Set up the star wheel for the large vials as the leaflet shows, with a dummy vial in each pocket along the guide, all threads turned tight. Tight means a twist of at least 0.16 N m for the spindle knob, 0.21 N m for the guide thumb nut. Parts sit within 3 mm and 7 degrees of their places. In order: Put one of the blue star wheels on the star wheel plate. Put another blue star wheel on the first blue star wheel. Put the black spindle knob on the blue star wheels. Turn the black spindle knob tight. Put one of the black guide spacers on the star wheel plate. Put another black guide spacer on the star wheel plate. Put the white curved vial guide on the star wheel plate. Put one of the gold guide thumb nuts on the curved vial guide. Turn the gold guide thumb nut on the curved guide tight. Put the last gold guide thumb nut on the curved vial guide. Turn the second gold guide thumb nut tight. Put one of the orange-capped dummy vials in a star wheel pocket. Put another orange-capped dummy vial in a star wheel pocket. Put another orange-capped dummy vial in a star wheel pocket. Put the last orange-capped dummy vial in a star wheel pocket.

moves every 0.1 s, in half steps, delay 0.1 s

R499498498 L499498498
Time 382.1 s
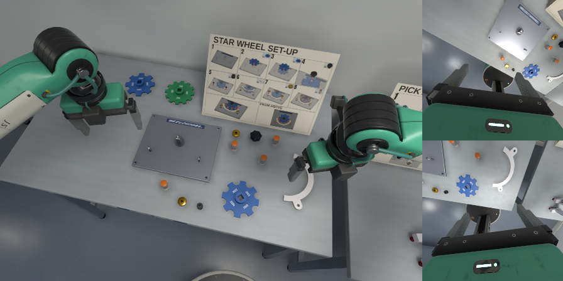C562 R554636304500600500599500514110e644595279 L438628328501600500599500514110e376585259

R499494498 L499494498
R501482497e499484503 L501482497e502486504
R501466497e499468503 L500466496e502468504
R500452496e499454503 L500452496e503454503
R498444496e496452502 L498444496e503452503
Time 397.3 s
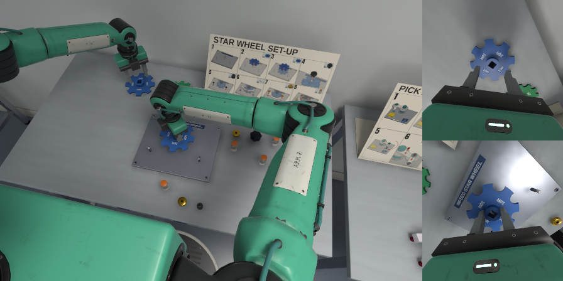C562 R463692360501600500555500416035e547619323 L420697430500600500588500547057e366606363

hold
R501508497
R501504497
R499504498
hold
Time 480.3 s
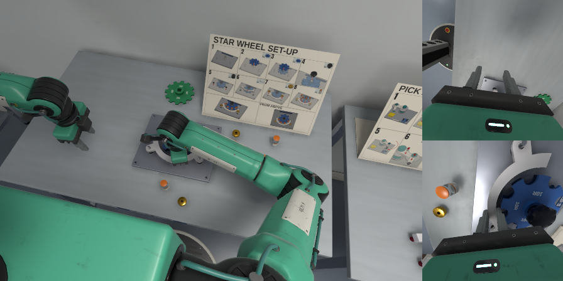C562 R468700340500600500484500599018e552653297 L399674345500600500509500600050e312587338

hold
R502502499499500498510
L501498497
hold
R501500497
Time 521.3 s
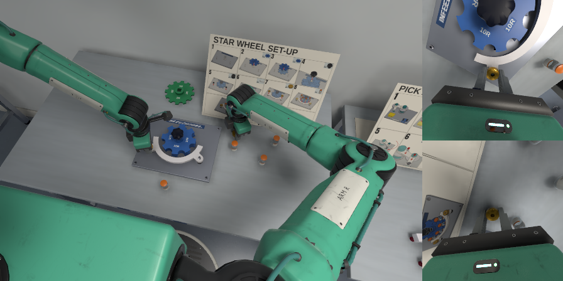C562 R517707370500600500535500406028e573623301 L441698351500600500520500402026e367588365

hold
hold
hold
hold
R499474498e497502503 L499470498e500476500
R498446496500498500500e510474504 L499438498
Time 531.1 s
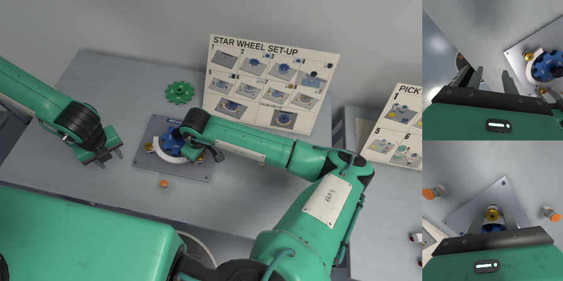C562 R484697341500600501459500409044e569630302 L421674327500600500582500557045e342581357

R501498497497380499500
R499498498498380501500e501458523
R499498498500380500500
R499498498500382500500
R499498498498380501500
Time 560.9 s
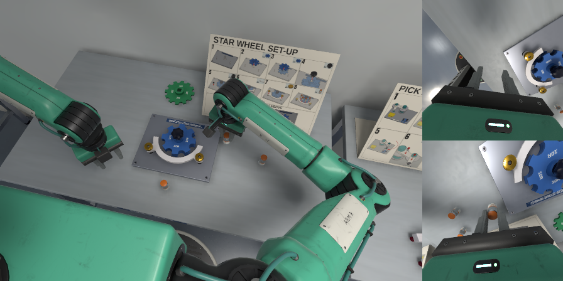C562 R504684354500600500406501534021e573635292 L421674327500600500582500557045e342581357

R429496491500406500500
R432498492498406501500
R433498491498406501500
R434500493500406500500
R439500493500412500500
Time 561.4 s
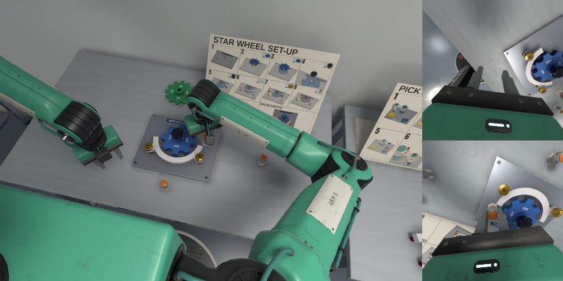C562 R486684353501600500413501450021e565632303 L421674327500600500582500557045e342581357

R448504494498424501500
R465510495499448503500
R483516496501470502500
R494510496500486500500
R498502496
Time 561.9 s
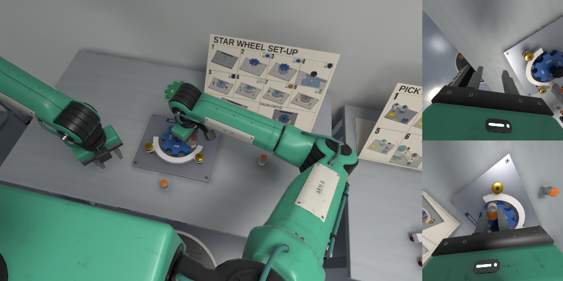C562 R477687352500600500442500418021e560632308 L421674327500600500582500557045e342581357

hold
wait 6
R501500497
hold
hold
hold
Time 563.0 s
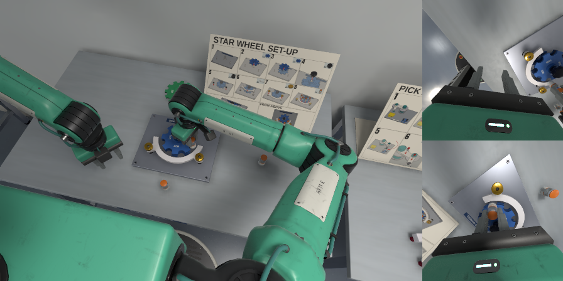C562 R478687352500600500442500418021e561632308 L421674327500600500582500557045e342581357

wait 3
R500506500
R501516502
R501518502
R500514500
R499510498
R500510496
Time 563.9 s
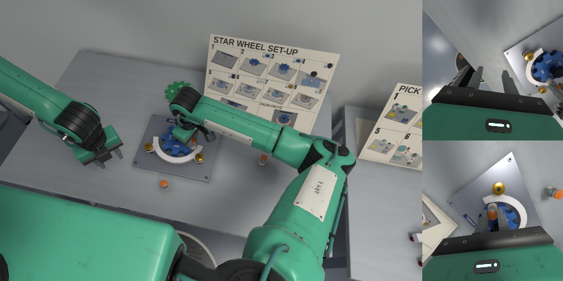C562 R477690352500600500442500418021e560633308 L421674327500600500582500557045e342581357

hold
hold
hold
R499512498
R498524496
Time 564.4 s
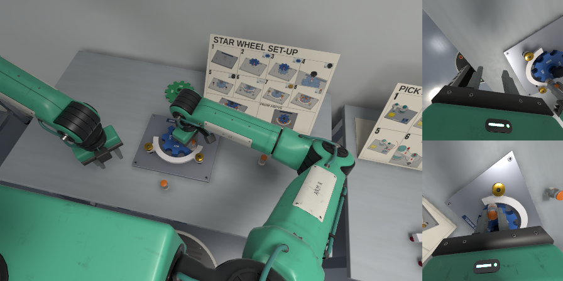C562 R477692352500600500442500419021e560634307 L421674327500600500582500557045e342581357

R498524494
R500516496
R501508497
hold
hold
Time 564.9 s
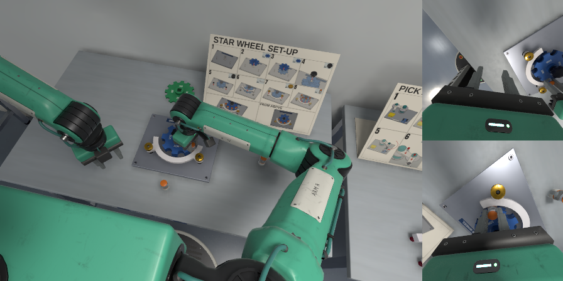C562 R477696352500600500442500418021e559636306 L421674327500600500582500557045e342581357

hold
R501504497500500500510
R501504497500500500509
hold
R499498498
hold
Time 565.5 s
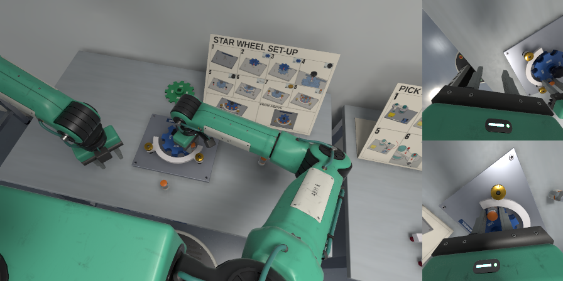C562 R477697352500600500442500418030e559636306 L421674327500600500582500557045e342581357

hold
hold
R504470498 L523506493500474500500
R513448501500500500514 L547512487500448500500
R545450505 L568518480500428500500e572544528
R580470505 L578520478502416499500e582550526
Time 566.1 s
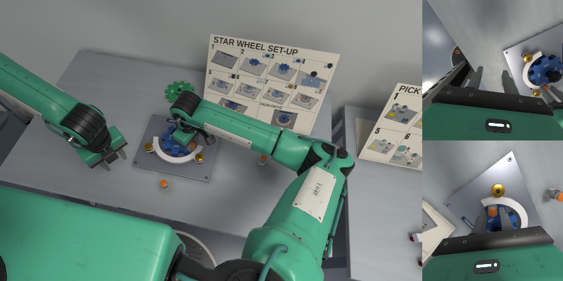C562 R479690352500600500442500418044e563632306 L427676326500600500565500576045e351587361

R598486507 L583520476502412499500e586558520
R601492508 L583520476501410497500e579562513
R602496510 L579524476501410497500e577562507
R602498510 L571528479501412497500
R602498510 L558534484499424498500
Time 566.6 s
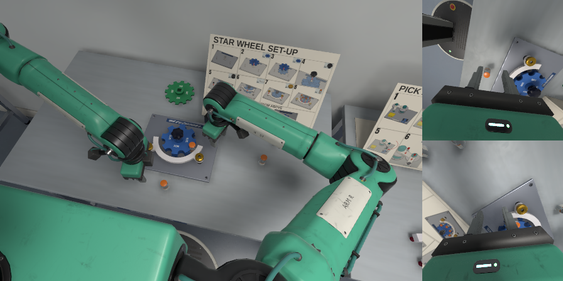C562 R505688355500600500442500418044e578625293 L449682320500600500490500599045e373603364

R599498509 L540540488500440500500
R599498509 L523540493502464499500
R599498509 L509534496
R600498510 L499520498
R597498509
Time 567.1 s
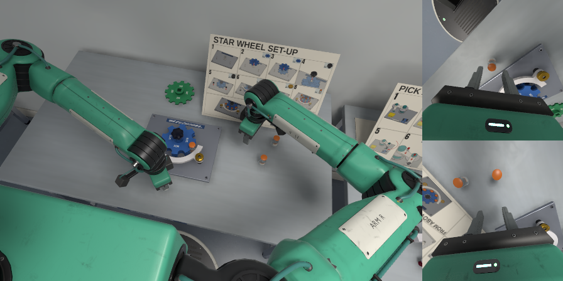C562 R532688358500600500442500418044e588619282 L457692318500600500454500589045e379613362

R588502509
R574508506
R547516504
R522520502
R506514500
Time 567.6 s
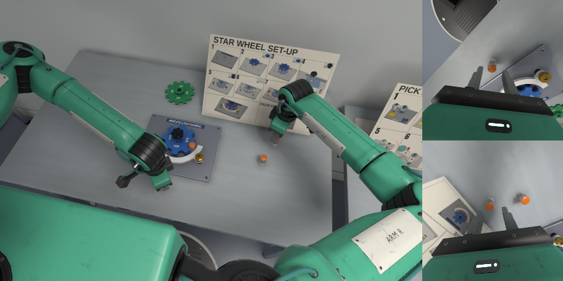C562 R552691360499600500442499418044e591618276 L457692318500600500455500589045e379613362

hold
hold
hold
hold
R497498499
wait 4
R495498498
hold
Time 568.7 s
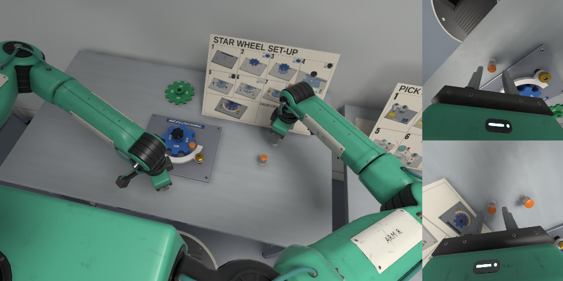C562 R552692360500600500442500418044e591618276 L457692318500600500455500589045e379613362

hold
R497496499
hold
L497502499
L498518496
L500532496
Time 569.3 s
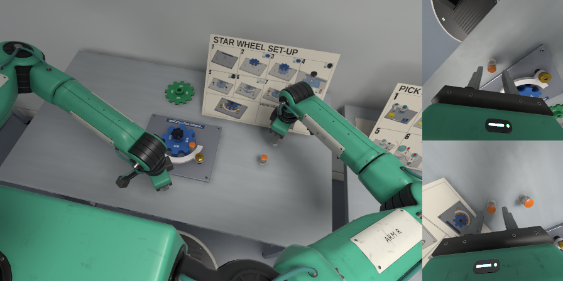C562 R552692360500600500442500418044e591618276 L457694318500600500455500589045e379614362

L500534496
L499528498
L497516499
L497504499
hold
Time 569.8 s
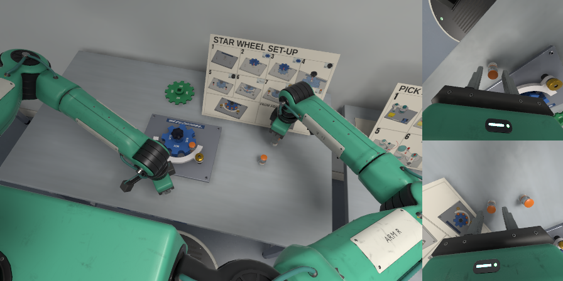C562 R552692360500600500442500418044e591618276 L457700318500600500455500589045e379618361

L497498499500500500460
L497498499500500500460
L497498499500500500461
hold
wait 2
L499470498e500478506
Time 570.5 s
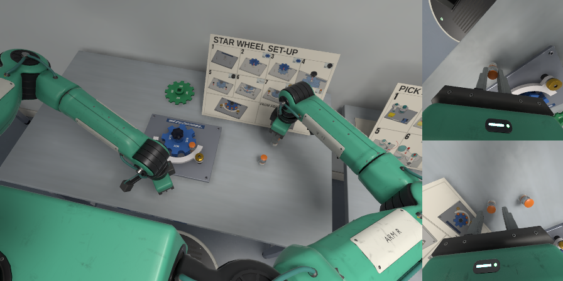C562 R552692360500600500442500418044e591618276 L457700318500600500455500589022e379618361

L499440503500498500500e496460512
L498426527500484500500e479454513
L496432554500470500500e467456509
L496452580500464500500
L497480597500466500500
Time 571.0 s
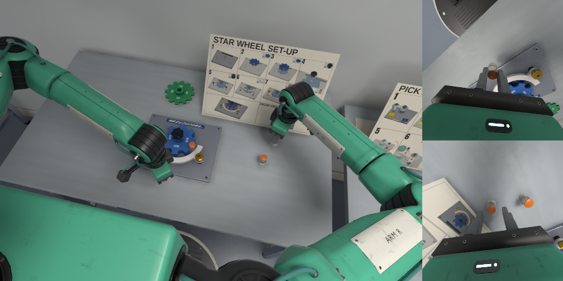C562 R552692360500600500442500418044e591618277 L457685326500600500442500582022e374608363

L499496596500468500500
L499500585500470500500
L498510557502478499500
L498518531502488499500
L498512512502494499500
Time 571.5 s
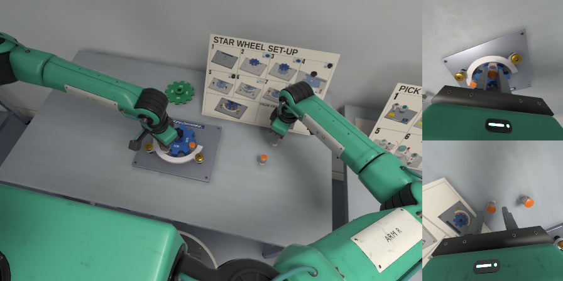C562 R552692360500600500442500418044e591618276 L457686347500600500424500565022e368608363

hold
L497500499
hold
hold
hold
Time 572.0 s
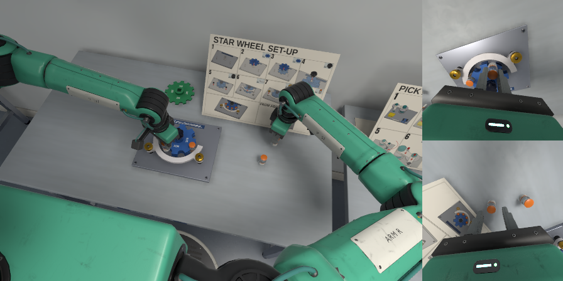C562 R552692360500600500442500418044e591618276 L457687348500600500423500563022e368608362

hold
L500510496
L504520494
L503518497
L502510499
L499508498
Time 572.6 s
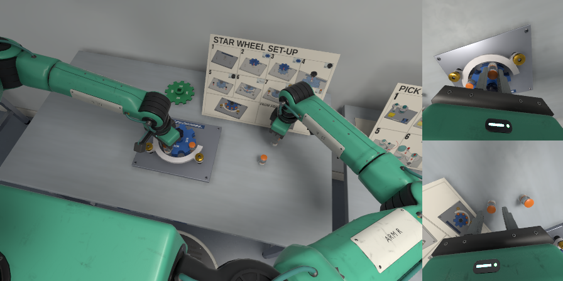C562 R552692360500600500442500418044e591618276 L458691348500600500423500563022e370610362

L497510497
hold
hold
hold
R498516501 L497512499
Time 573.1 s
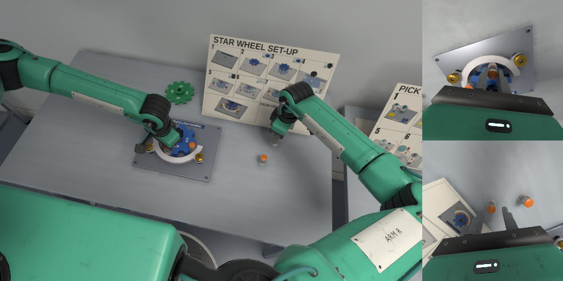C562 R552692360500600500442500418044e591618276 L458692347500600500423500563022e370611362

R500532504 L497524499e502508499
R499536503 L496526502
R498528501 L496516502
R497514499 L497510499
hold
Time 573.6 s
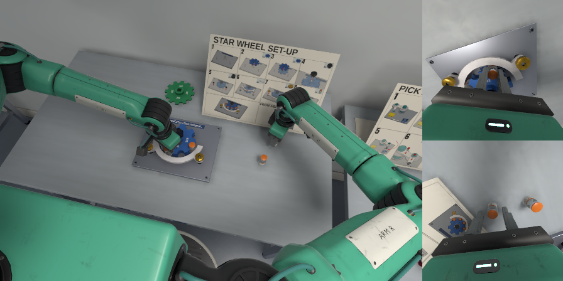C562 R552700361500600500442500418044e589621278 L457697348500600500423500563021e370613362

hold
R499498498500500500460
R497498499500500500460
R497498499500500500471
hold
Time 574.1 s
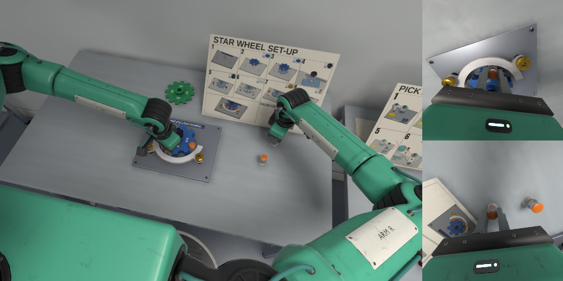C562 R552700361500600500442500418022e589621278 L458697348500600500423500563021e370613362

hold
hold
L497500499500500500510
L497500499500500500508
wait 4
R497466497 L497468497
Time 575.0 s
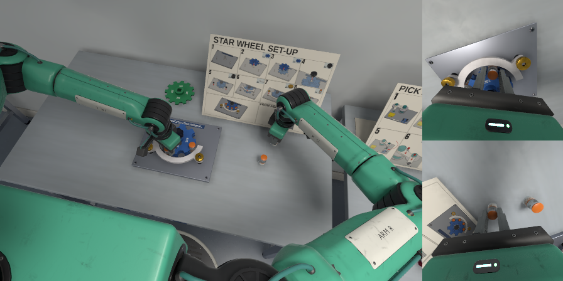C562 R552700361500600500442500418022e589621278 L457697348500600500423500563029e370613362

R494432496502502499500 L497434497
R479410496502508499500 L495408498
R457412490500516500500e504472514 L487402499500500500530
R427434487500520500500 L457414505
R402464483498522501500 L427434511e421454492
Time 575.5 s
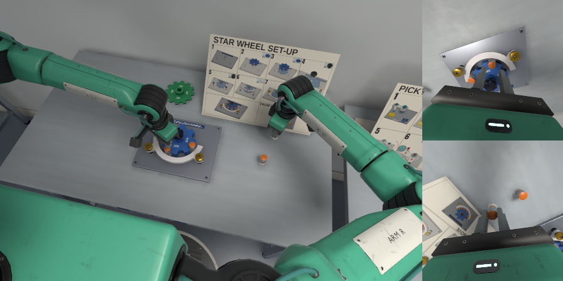C562 R546682360500600501436501423022e591615278 L456678348500600500423500563042e364602363

R388484480498524501500 L403462517e405464481
R385494479500524500500 L395482518
R387500478500524500500 L391496515
R389500479500524500500 L392498517
R389498479500524500500 L390500518
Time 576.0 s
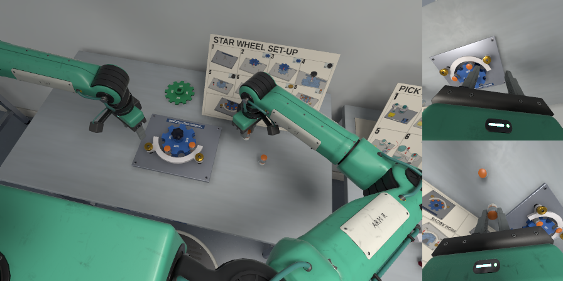C562 R517679355500600500421500439022e583621290 L430671353500600500423500563059e336596354

R389498479500524500500 L390500518e404484442
R389500479500524500500 L392500517
R389500479501524502500 L394498516
R389500477501524502500 L402500515
R391500478500522500500 L414502512
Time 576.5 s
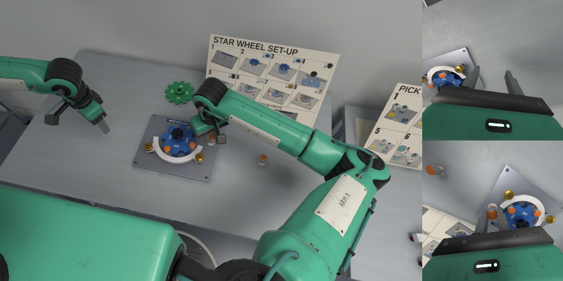C562 R488679349500600500409500458022e567630303 L401671358500600500423500563059e311593337

R403512480500522500500 L441510509
R420526484501522502500 L467518505
R452534490501514502500 L487514501
R481532495
R496520495 L503498497500500500500
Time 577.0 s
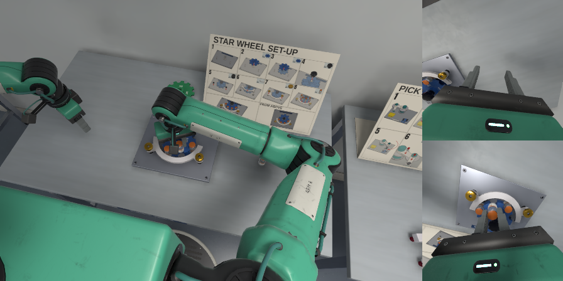C562 R467685346500600500403500474022e553638309 L389674360500600500423500563059e305593330

hold
hold
hold
hold
hold
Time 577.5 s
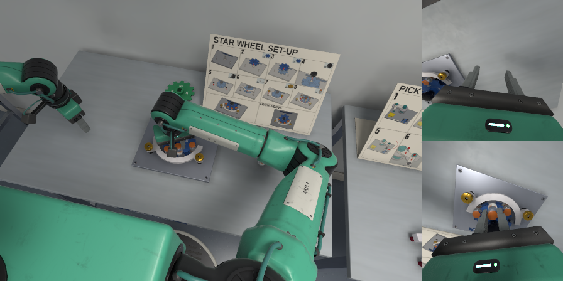C562 R467686345500600500403500474022e553638309 L389674360500600500423500563059e305593330

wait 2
L504496498
R506500498 L506496498
hold
L503498497
hold
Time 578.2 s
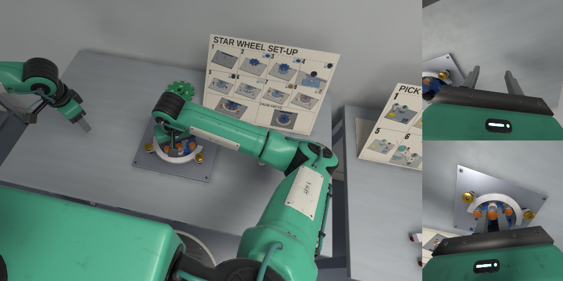C562 R467687345500600500403500474022e554638309 L390674360500600500423500563059e306593330

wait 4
R503506497
R504514498
R504516498
R501514497
R501512497
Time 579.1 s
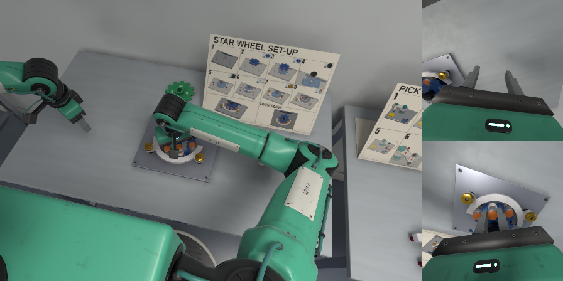C562 R467689346500600500403500474022e554639308 L390674360500600500423500563059e306593330

R501510497
hold
hold
hold
R501512497
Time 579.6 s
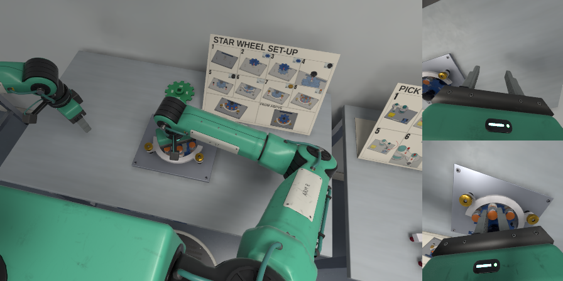C562 R467691345500600500403500474022e554640308 L390674360500600500423500563059e306593330

R501524497
R501524497
R499516498
R499508498
R501502497
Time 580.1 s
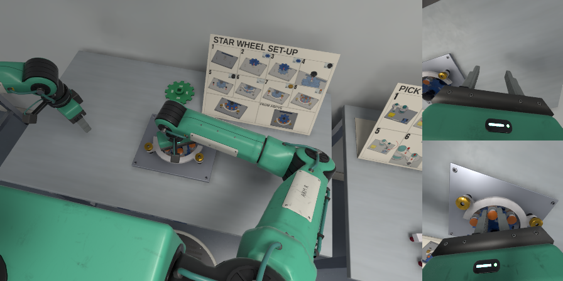C562 R467696345500600500403500474022e553642307 L390674360500600500423500563059e306593330

hold
hold
R501502497500500500510
R501502497500500500509
hold
hold
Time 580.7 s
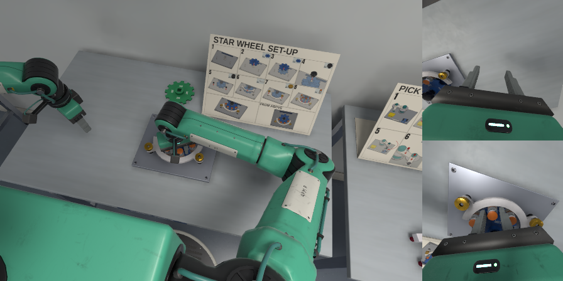C562 R467697345500600500403500474031e553642307 L390674360500600500423500563059e306593331

hold
hold
R503470497
R509444496502504499514
R538438497502526499500
R569450493500550500500
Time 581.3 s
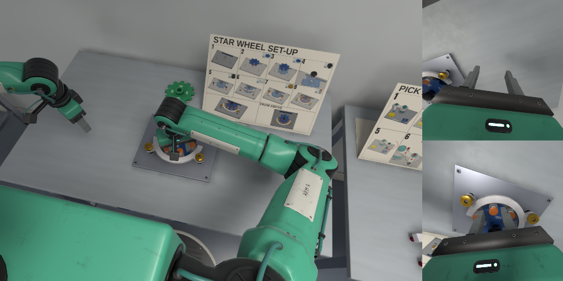C562 R470688345500600501402500481045e556639307 L390674360500600500423500563059e306593330

R592470492500560500500
R600490491500560500500
R603498492500558500500
R602498490500558500500
R603498492500558500500
